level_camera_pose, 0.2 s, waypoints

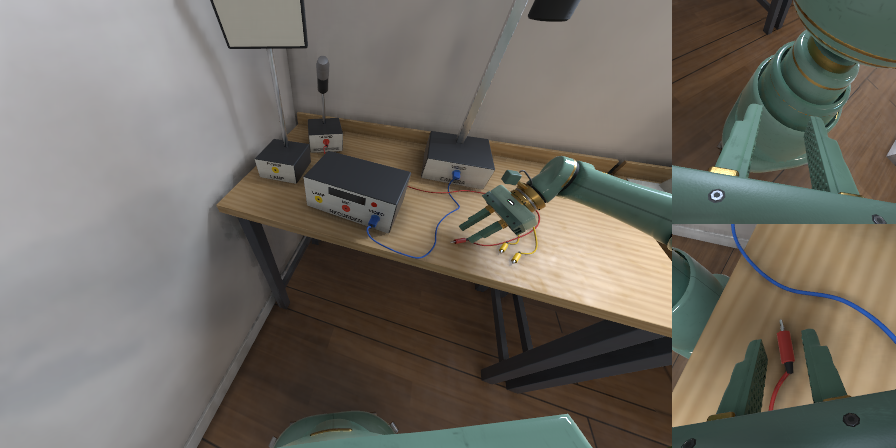R 337 441 368, -69 71 -13, -20 -1 98, 30. L -322 447 -110, 80 59 15, 28 -14 -95, 36. Base. Head -5 48. Camera 478, 0 74 67, 100 0 0
R584610342431571487480499598030 L419612222580559515528486405036 B500500500 E500500

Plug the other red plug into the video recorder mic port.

R583614341431571486479499598030
